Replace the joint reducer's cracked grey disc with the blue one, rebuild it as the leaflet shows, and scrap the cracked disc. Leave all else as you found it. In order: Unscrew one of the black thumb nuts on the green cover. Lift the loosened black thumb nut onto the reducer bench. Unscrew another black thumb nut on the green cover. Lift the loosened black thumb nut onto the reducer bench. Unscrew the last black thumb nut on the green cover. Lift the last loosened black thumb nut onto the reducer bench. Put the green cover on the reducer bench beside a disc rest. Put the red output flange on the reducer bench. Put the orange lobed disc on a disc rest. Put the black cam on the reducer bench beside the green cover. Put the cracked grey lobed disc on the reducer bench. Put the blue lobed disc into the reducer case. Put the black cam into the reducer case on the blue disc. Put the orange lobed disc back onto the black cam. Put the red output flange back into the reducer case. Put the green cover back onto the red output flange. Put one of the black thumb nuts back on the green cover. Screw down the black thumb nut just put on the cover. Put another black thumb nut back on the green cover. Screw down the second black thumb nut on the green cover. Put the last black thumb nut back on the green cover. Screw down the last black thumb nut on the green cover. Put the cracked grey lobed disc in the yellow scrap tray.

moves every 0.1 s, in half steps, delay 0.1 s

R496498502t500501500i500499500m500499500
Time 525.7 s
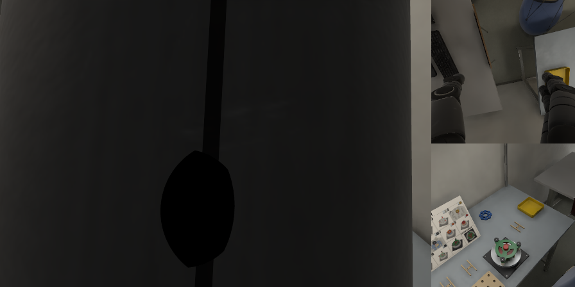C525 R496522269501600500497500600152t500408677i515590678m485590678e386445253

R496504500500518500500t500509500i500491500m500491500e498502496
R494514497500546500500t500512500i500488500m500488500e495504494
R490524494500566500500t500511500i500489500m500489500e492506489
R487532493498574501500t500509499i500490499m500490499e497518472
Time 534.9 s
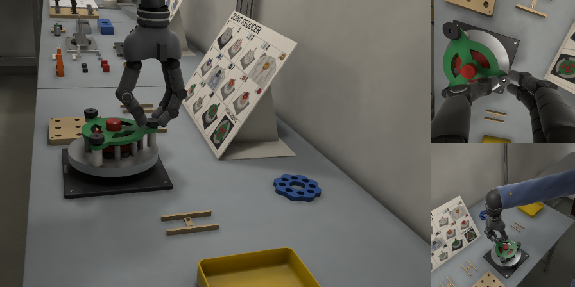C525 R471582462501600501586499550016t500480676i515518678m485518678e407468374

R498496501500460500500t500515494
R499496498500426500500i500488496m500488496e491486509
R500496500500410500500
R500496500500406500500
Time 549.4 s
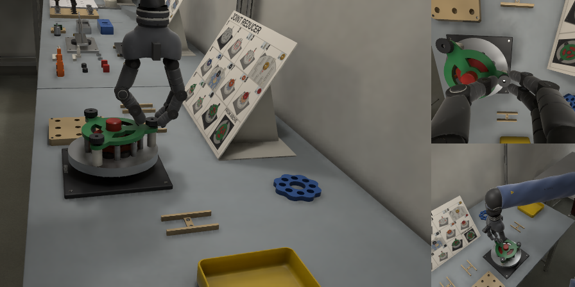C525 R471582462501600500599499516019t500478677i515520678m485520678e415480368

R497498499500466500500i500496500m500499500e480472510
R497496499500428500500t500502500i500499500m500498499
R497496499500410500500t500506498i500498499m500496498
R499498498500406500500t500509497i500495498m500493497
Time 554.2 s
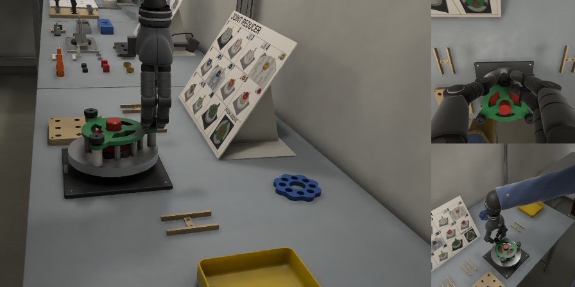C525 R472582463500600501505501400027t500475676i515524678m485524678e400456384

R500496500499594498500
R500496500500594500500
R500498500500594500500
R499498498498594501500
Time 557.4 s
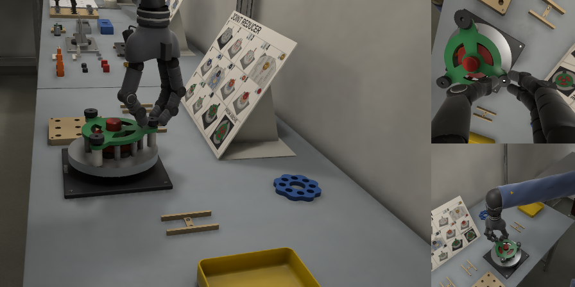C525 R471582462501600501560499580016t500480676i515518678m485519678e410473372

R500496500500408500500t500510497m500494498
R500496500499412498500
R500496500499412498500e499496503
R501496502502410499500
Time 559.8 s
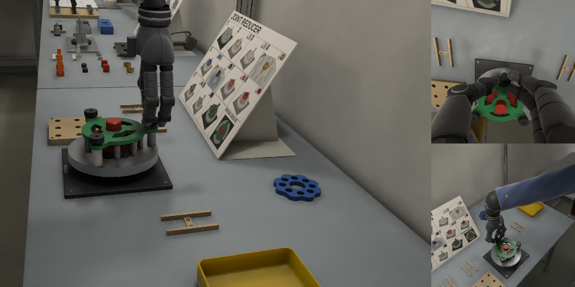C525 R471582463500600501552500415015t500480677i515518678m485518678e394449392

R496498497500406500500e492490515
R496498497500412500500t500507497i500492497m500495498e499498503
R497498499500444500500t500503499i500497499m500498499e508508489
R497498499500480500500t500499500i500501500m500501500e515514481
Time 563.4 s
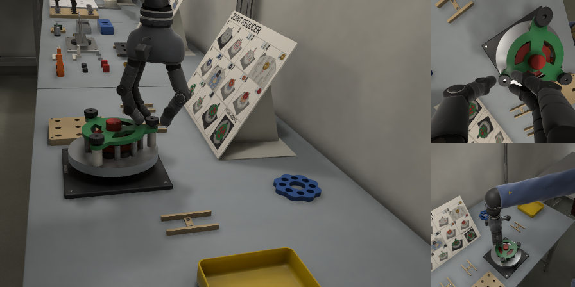C525 R472582462500600501410500544028t500474677i515525678m485524679e408469374

R496498497500594500500
R495498498500594500500
R494498501500594500500
R494496501498594501500
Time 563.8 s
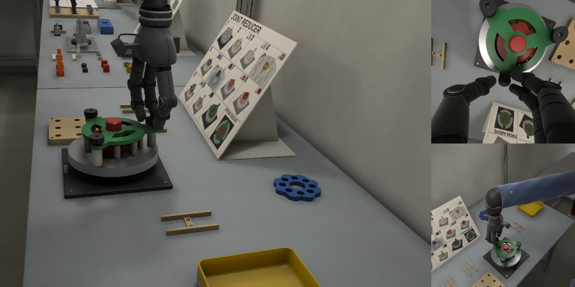C525 R472582462501600501462499593028t500474677i515525678m485524679e410473371

R496496502498594501500
R496498502500594500500
R496498500500594500500
R494496501500594500500
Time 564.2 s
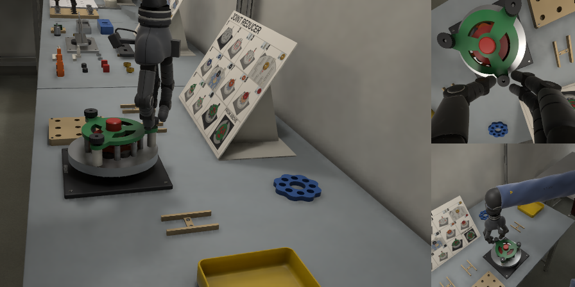C525 R472582462501600500533499595028t500474677i515525678m485524679e412476370

R495496503500596500500
R495498503500594500500
R495498503500594500500t500506500i500494500m500494500
R496496502500596500500
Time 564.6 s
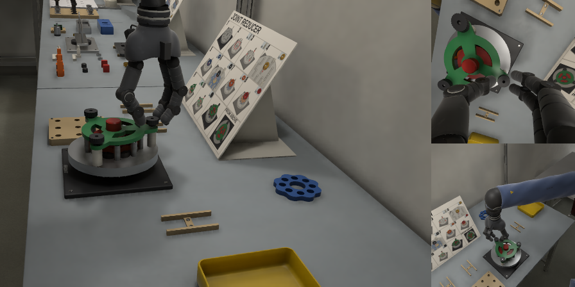C525 R471582462501600500587499549026t500475677i515524678m485523679e414479369

R497496504500584500500t500506500i500494500m500494500
R497498504500544500500t500501499i500494499m500497499
R496498502500500500500t500501499i500494499m500499499e489484506
R497496499500454500500t500502499i500499500m500498499e478470509
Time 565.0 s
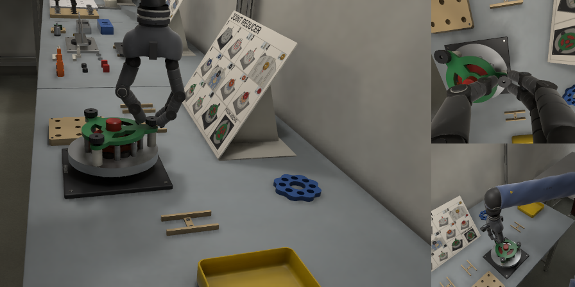C525 R471582462500600500599500516018t500478677i515517678m485519678e414478369

R497496499500420500500t500507498i500498499m500495499
R499498498502406499500t500510497i500495498m500492498
R499496498502404499500t500512496i500493497m500491497
R499496498500404500500
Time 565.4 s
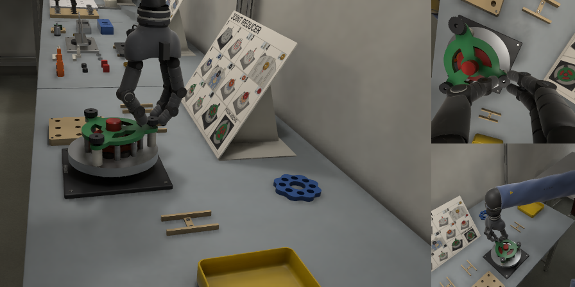C525 R471582462501600501568499573016t500479677i515517678m485518678e411474371

R500496500499406498500
R500496500499408498500
R502496499500408500500
R503496501500412500500e498498501
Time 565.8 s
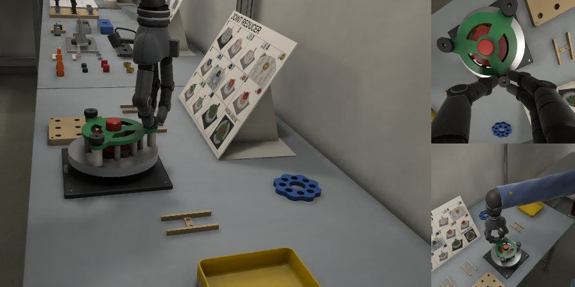C525 R471582462500600500503500600015t500480677i515517678m485518678e408470373

R503496501502410499500
R503496501502406499500
R502496504499406498500
R502496504499406498500
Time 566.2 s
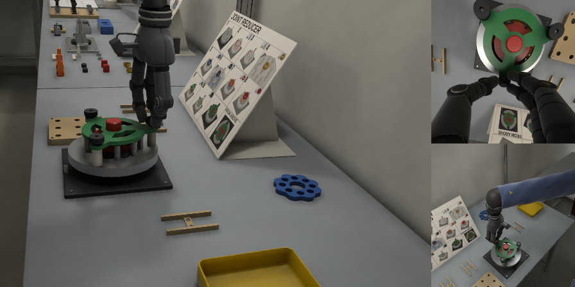C525 R472582462500600501438500578015t500480677i515517678m485518678e407467375

R502496504502406499500
R500496504502406499500
R500496504500404500500
R500496504499406498500
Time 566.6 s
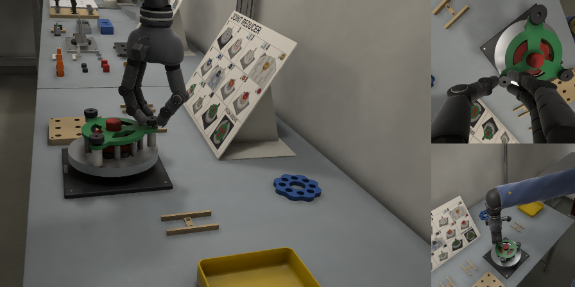C525 R472582462500600501401500517015t500481677i515517678m485519678e404463378

R498496505501406497500
R498496505502406499500
R497496504500404500500
R496498505500404500500
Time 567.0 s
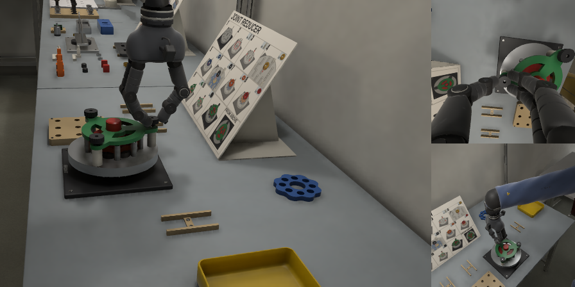C525 R472582463500600500415500447015t500481676i515517678m485519678e401458383

R495496503502406499500
R495496503502406499500
R494498501500406500500
R494498501500404500500
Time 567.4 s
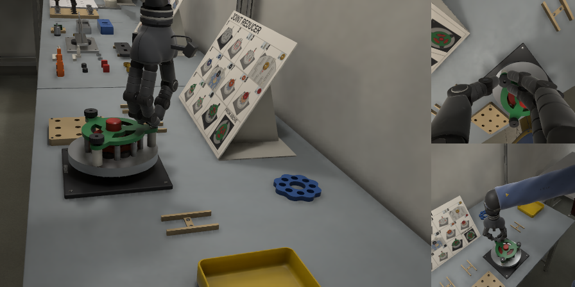C525 R472582463500600500472500404015t500481676i515517678m485519678e398454387

R496496500502406499500
R496496500502406499500
R495496498500406500500
R495496498500406500500
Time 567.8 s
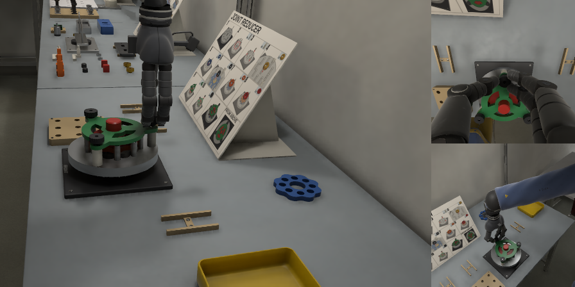C525 R471582463500600500543500410015t500481676i515517678m485519678e394450391

R495494498502406499500
R496492497502408499500e491490509
R496488497500410500500e498496501
R496484497500438500500e501504493
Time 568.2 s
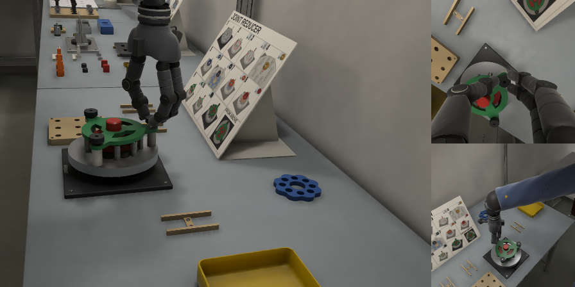C525 R471580463500600500592500460015t500481676i515517678m485519678e391447394

R497478499500476500500e502508486
R498480501e504508487
Rt500507497i500494498
Rt500506498i500495498m500492497
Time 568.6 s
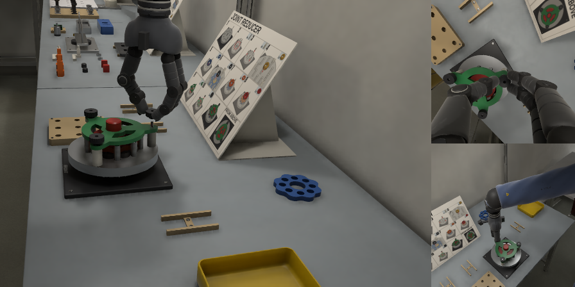C525 R471577462500600501595500470015t500481676i515517678m485519678e391447392

hold
R497496499
R494492492499518498500m500493498e516526467
R489486483499546498500e534558423
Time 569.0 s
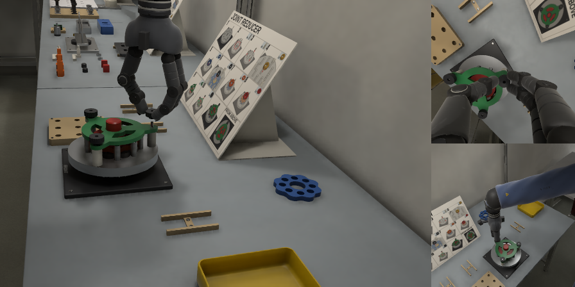C525 R471577462501600500593499464016t500480677i515517677m485519678e392449389

R481488463500564500500t500508497e523562414
R470492443500572500500t500509496i500494498m500491497e493544422
R462494432498578501500t500510496
R459494426498584501500i500493498m500490497
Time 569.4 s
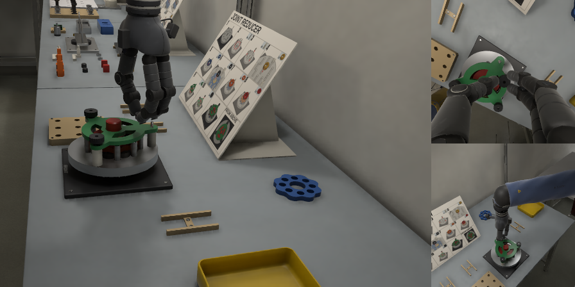C525 R465576450501600501562500422015t500480676i515517677m485519678e391460370

R459496422498588501500
R460496419498590501500
R460496419496590502500e451530440
R460498419496590502500e440514454
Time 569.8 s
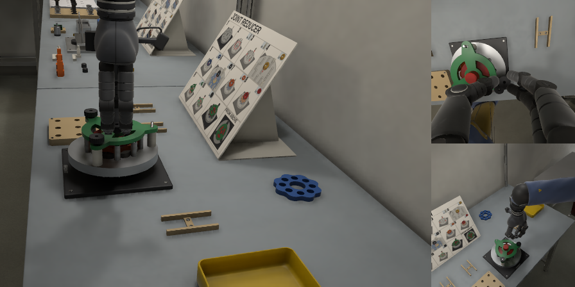C525 R457576432501600501499501400015t500480676i515517678m485519678e380468354

R461510426498588501500e443518455
R464526431498588501500
R474552450498586501500
R486572473498582501500
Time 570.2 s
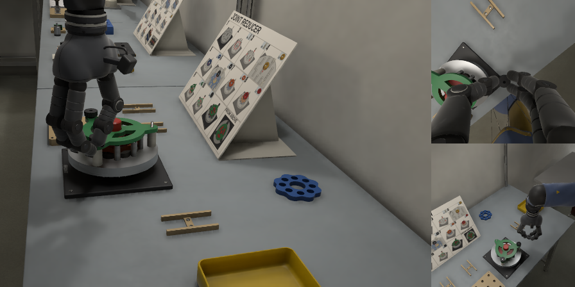C525 R450582418500600502437502423015t500480676i515517678m485519678e370476343

R492580489498574501500
R495574496498568501500
R495564498497552499500
R496552500497528499500
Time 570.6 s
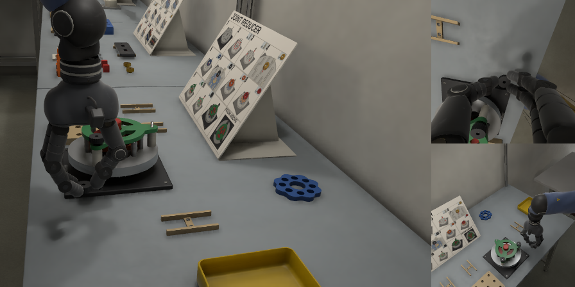C525 R450600416500600501407500463015t500480676i515517678m485519678e377486337

R496534502500510500500
R496520502t500508497i500495498m500492497
R496508500t500507498
R498502501499500498500
